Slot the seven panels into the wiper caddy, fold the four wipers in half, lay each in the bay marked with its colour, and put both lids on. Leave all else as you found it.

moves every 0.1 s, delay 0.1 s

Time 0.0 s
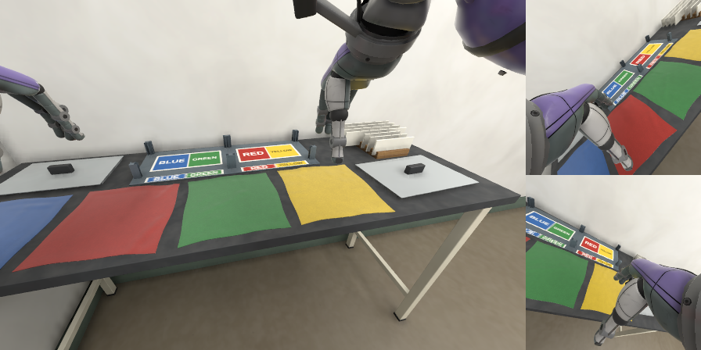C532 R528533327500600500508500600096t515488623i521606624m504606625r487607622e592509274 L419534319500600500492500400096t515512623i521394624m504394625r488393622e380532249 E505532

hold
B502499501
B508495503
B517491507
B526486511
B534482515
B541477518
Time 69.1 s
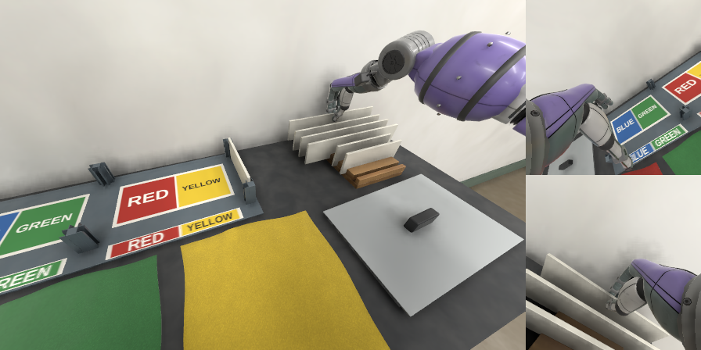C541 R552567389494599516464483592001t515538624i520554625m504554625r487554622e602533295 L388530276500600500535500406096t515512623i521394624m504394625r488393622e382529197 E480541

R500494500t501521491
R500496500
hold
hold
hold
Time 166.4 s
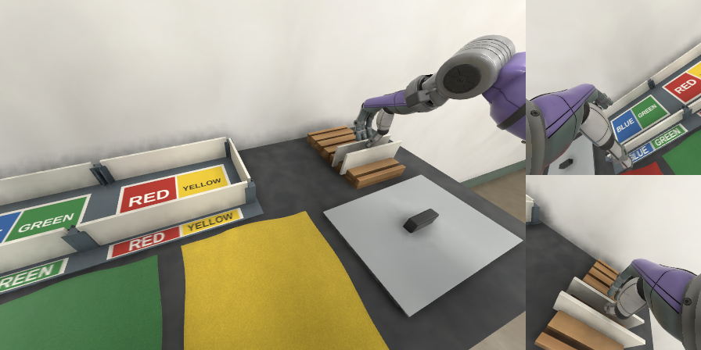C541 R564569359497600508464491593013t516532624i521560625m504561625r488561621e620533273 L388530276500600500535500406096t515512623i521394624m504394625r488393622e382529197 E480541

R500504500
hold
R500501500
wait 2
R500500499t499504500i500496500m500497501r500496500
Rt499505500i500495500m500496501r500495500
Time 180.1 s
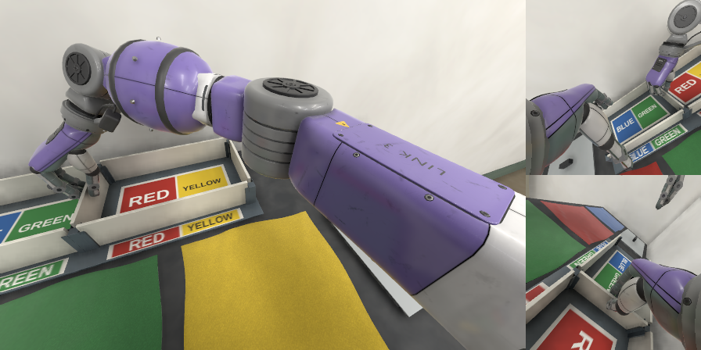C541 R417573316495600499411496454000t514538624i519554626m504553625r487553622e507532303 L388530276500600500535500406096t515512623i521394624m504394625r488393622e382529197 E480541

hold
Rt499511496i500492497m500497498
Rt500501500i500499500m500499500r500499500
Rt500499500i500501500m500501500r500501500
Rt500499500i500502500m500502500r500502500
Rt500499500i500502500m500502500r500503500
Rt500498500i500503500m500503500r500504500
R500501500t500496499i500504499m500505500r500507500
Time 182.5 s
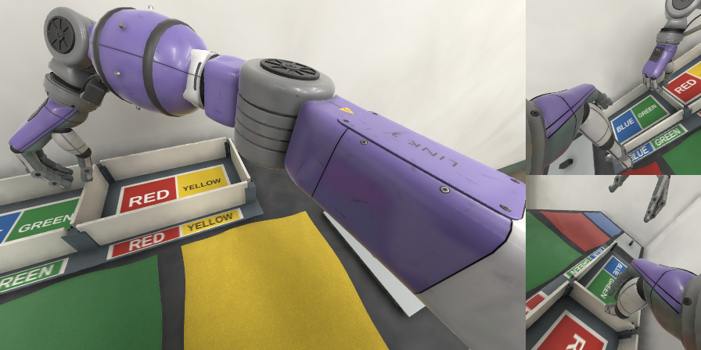C541 R417563316496600499411495454013t515532625i521561625m504560625r487561622e506527302 L388530276500600500535500406096t515512623i521394624m504394625r488393622e382529197 E480541

R511499503500504500500
R519498506500506500500e529496516
R526497507500508500500
R534495509500511501500
R541494510500514501500
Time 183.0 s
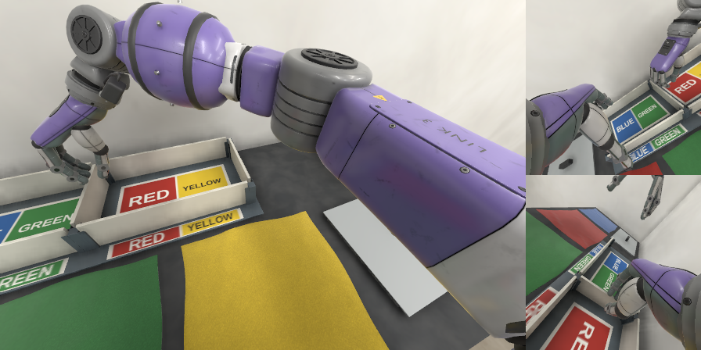C541 R424563318496600499408496461013t515532625i521561625m504560625r487561622e517526307 L388530276500600500535500406096t515512623i521394624m504394625r488393622e382529197 E480541

R545494511499515501500
R545495511499514500500e554491509
R546495512499514500500e552490505
R546494511500515501500e553490501
R547494511500515501500e551493498
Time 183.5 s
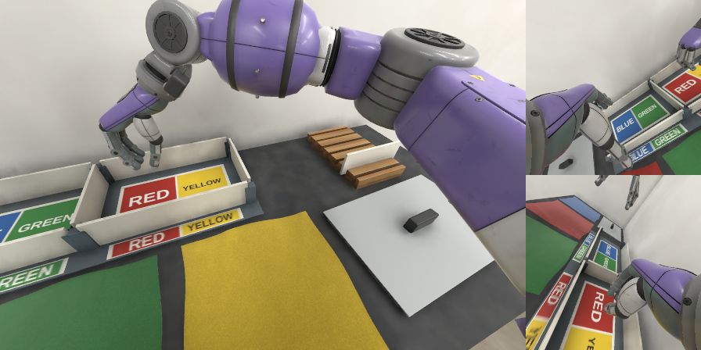C541 R449560324494600501401494489013t515532625i521561625m504560625r487561622e545522314 L388530276500600500535500406096t515512623i521394624m504394625r488393622e382529197 E480541

R547494512499515500500e548495495
R546496512499515500500e546495492
R546496511499515500500e545496489
R546497511500515500500e543497487
R547497511500515500500e542500485
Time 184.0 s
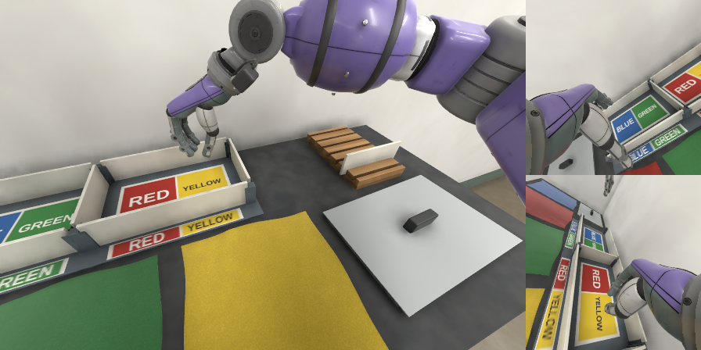C541 R473557330493600502402492516013t515532625i521561625m504560625r487561622e570519311 L388530276500600500535500406096t515512623i521394624m504394625r488393622e382529197 E480541

R546498511500515500500e541502483
R546499511500515500500e539502481
R546500510499515500500e536503480
R547501510499515500500e535504478
R546501510500514500500
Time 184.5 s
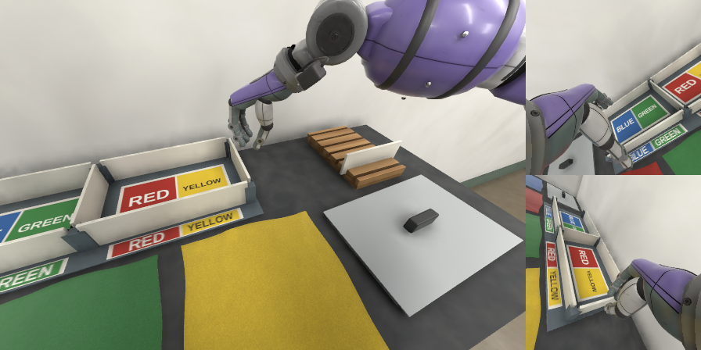C541 R497556336492600503410492542013t515532625i521561625m504560625r487561622e591520302 L388530276500600500535500406096t515512623i521394624m504394625r488393622e382529197 E480541

R546502510500514500500
R547503510500515500500
R546504510500515499500
R546504510500515499500
R546504509500514499500
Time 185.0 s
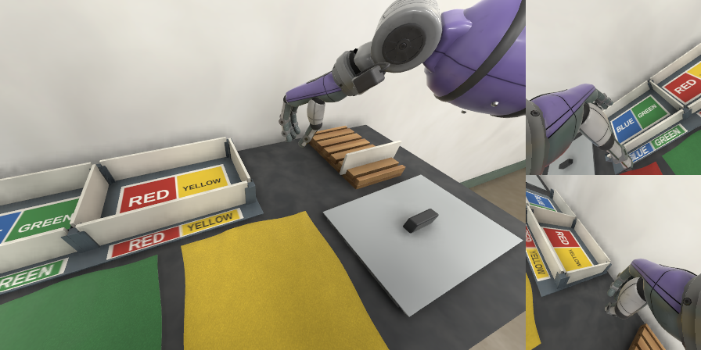C541 R519558341493600506422491562013t515532625i521561625m504560625r487561622e607525290 L388530276500600500535500406096t515512623i521394624m504394625r488393622e382529197 E480541

R547505509500515500500
R546506509500515500500
R546506510500514500500
R547505510500514499500
R545505509500514499500
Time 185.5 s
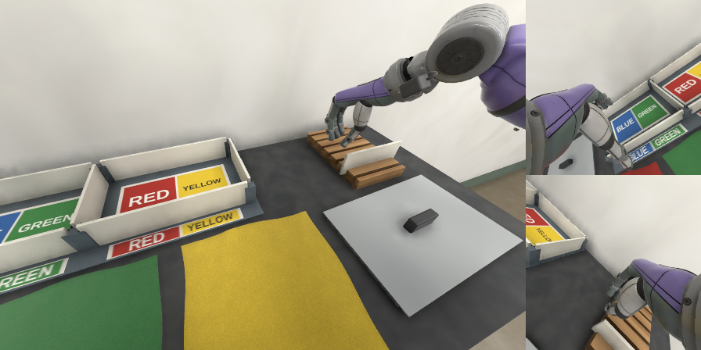C541 R543560346495600507441491580013t515532625i521561625m504560625r487561622e617530277 L388530276500600500535500406096t515512623i521394624m504394625r488393622e382529197 E480541

R544505509500514500500
R538504508500512500500
R531503506500510500500
R522502504500507500500
R515502503500505500500
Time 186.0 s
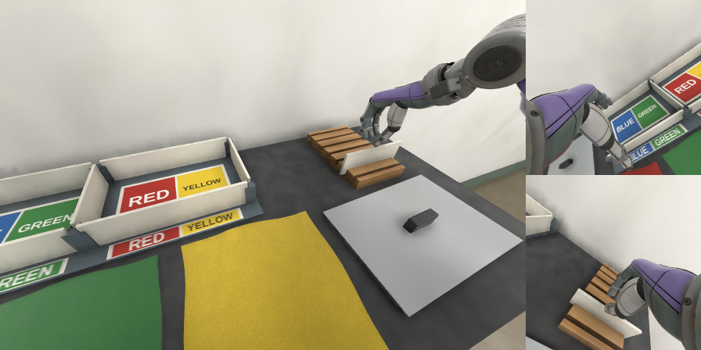C541 R564563350496600508461491592013t515532625i521561625m504560625r487561622e622533268 L388530276500600500535500406096t515512623i521394624m504394625r488393622e382529197 E480541

R508501502
R502501501500501499500
R500500500
hold
hold
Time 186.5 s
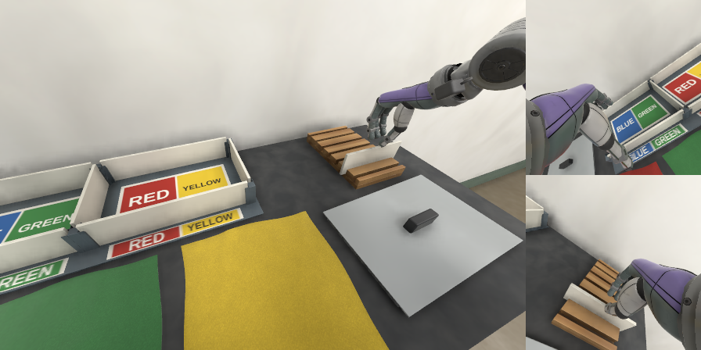C541 R567563351497600508464492593013t515532625i521561625m504560625r487561622e623533266 L388530276500600500535500406096t515512623i521394624m504394625r488393622e382529197 E480541

R499501500
R499503500
R500505500
R500506500
R500506499
R500506499
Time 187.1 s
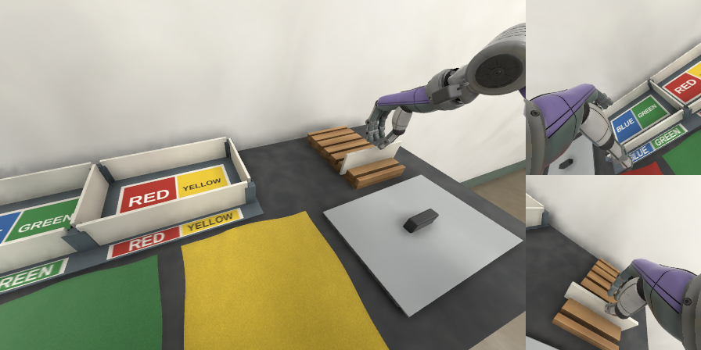C541 R567565351497600508464492593013t515532625i521561625m504560625r487561622e623533266 L388530276500600500535500406096t515512623i521394624m504394625r488393622e382529197 E480541

R500506500
R500505500500500501500
R500506500
R500506500
R500506500
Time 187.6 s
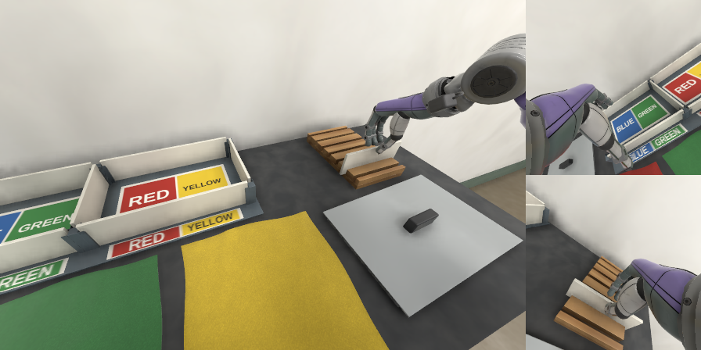C541 R567568350496600508464491593013t515532625i521561625m504560625r487561622e623533265 L388530276500600500535500406096t515512623i521394624m504394625r488393622e382529197 E480541

R500506500
R500506500
R500505500
R500504500
hold
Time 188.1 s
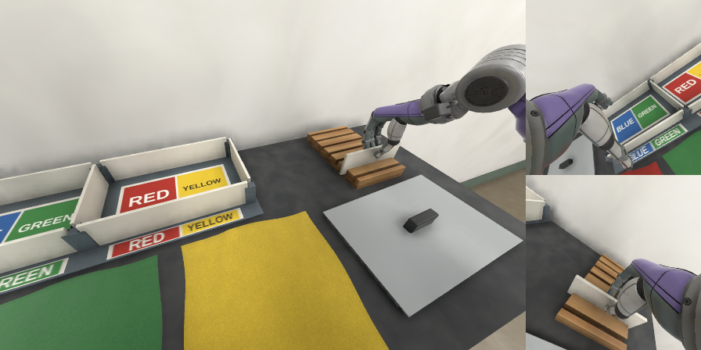C541 R567571350496600508464491593013t515532625i521561625m504560625r487561622e623534265 L388530276500600500535500406096t515512623i521394624m504394625r488393622e382529197 E480541

R500501500
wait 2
Rt500506500i500496500m500496501r500495500
Ri500495500r500494500
Rt500506500i500495500m500495500r500494500
R501500500t500506500i500494500m500494500r500494500
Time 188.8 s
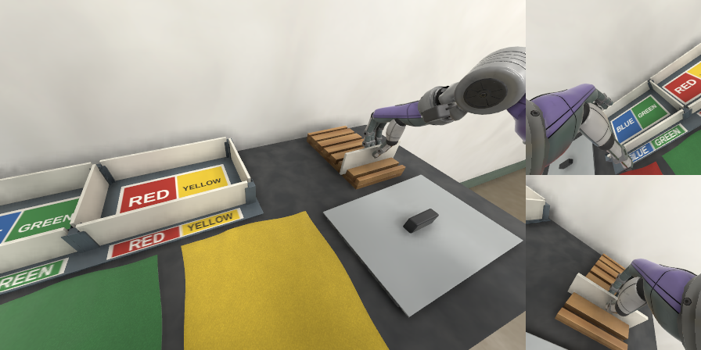C541 R567571350496600508464491593005t515537625i521557626m504557626r487557622e623534265 L388530276500600500535500406096t515512623i521394624m504394625r488393622e382529197 E480541

Rt500501500i500494500m500494500r501499499
R500501500t500506498i499498499m500499499r501498499
Rt501515494i499495497m500498497r501497499
Rt502523491i499492496m501496497r500498499
Rt503524490i499489495m501494497r500497498
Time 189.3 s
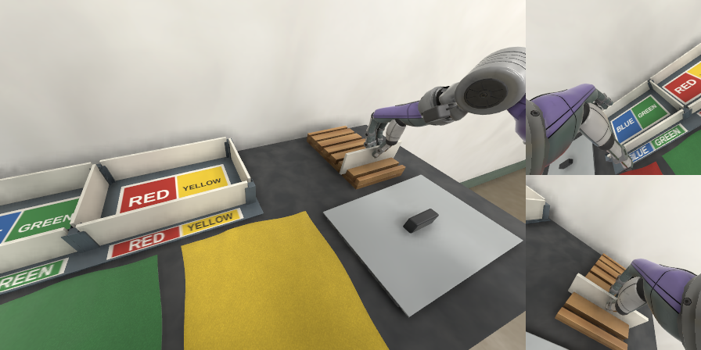C541 R567571350496600508464491593002t515538625i521554625m504555625r488555622e623534265 L388530276500600500535500406096t515512623i521394624m504394625r488393622e382529197 E480541

Rr500496498
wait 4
R500498500
R500496500
R500492501
R500490501
R500489500
